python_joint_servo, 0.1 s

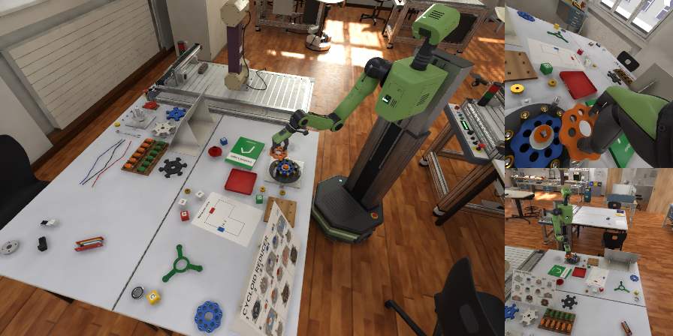R joints 20 6 99 -82 10, 583 -204 841, 0 1 -100, 99 -17 0, 28, tips 15 17 124, 15 76 126, 6 45 63, -10 43 56. Torso joints 687. Base. Camera 1196 597 1789, -33 -59 -74, -89 46 3
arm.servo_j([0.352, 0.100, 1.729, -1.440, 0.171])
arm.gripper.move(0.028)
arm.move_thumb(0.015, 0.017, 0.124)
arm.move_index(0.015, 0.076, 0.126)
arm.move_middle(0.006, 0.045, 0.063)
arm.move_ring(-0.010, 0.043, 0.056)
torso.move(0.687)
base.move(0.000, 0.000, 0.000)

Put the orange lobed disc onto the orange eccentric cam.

arm.servo_j([0.340, 0.069, 1.738, -1.432, 0.121])
arm.gripper.move(0.013)
arm.move_thumb(0.016, 0.032, 0.122)
arm.move_index(0.017, 0.061, 0.123)
arm.move_ring(-0.010, 0.042, 0.056)
